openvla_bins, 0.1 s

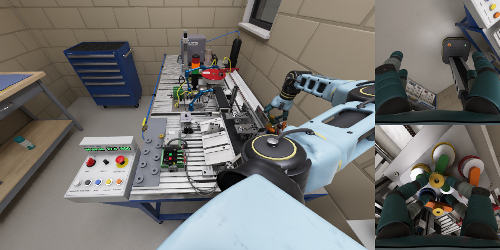R 459 -37 678, 0 69 72, 81 43 -41, 29, tips 19 -23 131, 19 23 131, -19 23 131, -19 -23 131. L -445 234 144, 0 70 72, 70 -51 50, 112, tips 19 66 131, 19 -66 131, -19 -66 131, -19 66 131. Base. Head -46 46. Camera 571, 0 -70 -72

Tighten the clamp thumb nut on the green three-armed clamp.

131 128 128 128 98 95 67 128 128 128 128 128 128 128 128 128 128 128 128 128 128 128 128 128 128 255 128 128 128 128 128 128 128 128 128 128 128 128 128 128 128 128 128
